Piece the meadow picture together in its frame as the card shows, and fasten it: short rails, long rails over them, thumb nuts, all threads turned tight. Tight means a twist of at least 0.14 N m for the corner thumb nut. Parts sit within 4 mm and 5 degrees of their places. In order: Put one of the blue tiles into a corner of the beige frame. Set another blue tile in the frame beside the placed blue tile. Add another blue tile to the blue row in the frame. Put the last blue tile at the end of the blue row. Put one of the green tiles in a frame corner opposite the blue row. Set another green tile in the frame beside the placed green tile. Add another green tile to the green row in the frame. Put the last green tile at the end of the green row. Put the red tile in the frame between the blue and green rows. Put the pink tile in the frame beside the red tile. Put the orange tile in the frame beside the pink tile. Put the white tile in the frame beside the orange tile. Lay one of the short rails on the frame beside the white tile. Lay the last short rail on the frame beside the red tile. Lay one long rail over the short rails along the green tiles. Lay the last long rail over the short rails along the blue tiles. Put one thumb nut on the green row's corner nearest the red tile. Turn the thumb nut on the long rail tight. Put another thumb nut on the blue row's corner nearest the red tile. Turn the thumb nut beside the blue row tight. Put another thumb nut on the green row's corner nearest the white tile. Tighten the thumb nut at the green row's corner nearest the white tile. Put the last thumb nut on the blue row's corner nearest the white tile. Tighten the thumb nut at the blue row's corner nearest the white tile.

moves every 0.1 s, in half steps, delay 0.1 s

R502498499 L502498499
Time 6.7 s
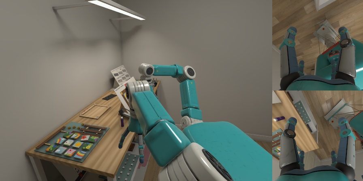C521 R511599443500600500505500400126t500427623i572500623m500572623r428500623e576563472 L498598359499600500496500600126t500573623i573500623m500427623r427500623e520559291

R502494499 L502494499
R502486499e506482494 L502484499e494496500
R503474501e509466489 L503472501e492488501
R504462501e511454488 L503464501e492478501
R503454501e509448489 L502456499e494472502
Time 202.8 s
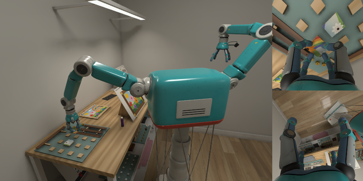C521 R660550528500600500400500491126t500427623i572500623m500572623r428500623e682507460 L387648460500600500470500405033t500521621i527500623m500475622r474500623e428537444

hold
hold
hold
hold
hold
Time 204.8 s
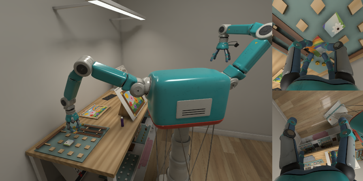C521 R660550528500600500400500491126t500427623i572500623m500572623r428500623e682507460 L387648460500600500470500405033t500521621i527500623m500475622r474500623e428537444

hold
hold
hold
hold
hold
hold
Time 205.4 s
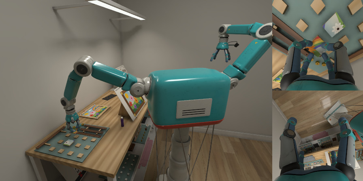C521 R660550528500600500400500491126t500427623i572500623m500572623r428500623e682507460 L387648460500600500470500405033t500521621i527500623m500475622r474500623e428537444

L501512497
L501528497
L501538497
L499538498500502500500
L499532498
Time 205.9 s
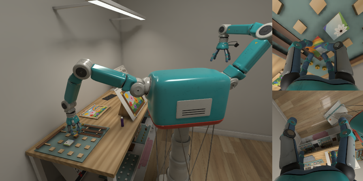C521 R660550528500600500400500491126t500427623i572500623m500572623r428500623e682507460 L387655459500600500470500405033t500521621i527500623m500475622r474500623e426541444

L500522500
L502510499
L502502499
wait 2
Lt500501500r509500497
Lt500504501i495500499m500502499r504500499
Lt500509502i502500500m500495501r497500500
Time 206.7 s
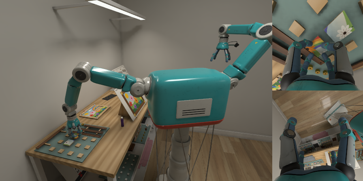C521 R660550528500600500400500491126t500427623i572500623m500572623r428500623e682507460 L387659459500600500469500405033t500521621i527500623m500475622r474500623e425545444

Lt500510502i506500500m500492501r493500500
Lt500508501i507500500m500492501r493500500
L500500500502500499500i507500501r492500501
Li503500500r497500500
hold
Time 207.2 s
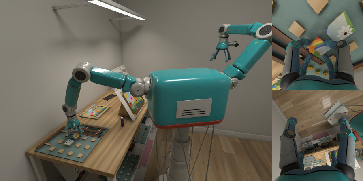C521 R660550528500600500400500491126t500427623i572500623m500572623r428500623e682507460 L387659459500600500469500405050t500532623i532500623m500468623r468500623e425545444

Li499500500r501500500
hold
hold
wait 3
L498498496
L497498495
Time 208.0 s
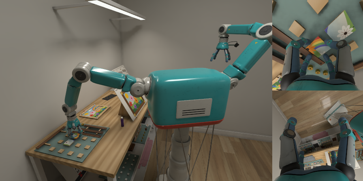C521 R660550528500600500400500491126t500427623i572500623m500572623r428500623e682507460 L387659460500600500469500405052t500533623i532500623m500467623r467500623e425545444

L500500496500498500500
hold
hold
hold
hold
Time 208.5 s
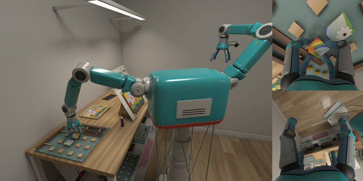C521 R660550528500600500400500491126t500427623i572500623m500572623r428500623e682507460 L387659459500600500470500405052t500533623i532500623m500467623r467500623e425545444

hold
hold
L499498498
hold
hold
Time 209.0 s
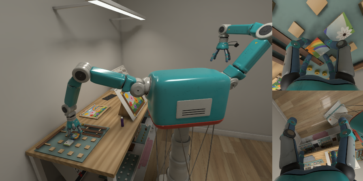C521 R660550528500600500400500491126t500427623i572500623m500572623r428500623e682507460 L387659459500600500470500405052t500533623i532500623m500467623r467500623e425545444

hold
Lt500492500i491500500m500508500r508500500
Lt500498499i497500499m500503499r503500499
Lt500494499i491500498m500509498r509500498
Lt500496498i492500497m500508497r508500497
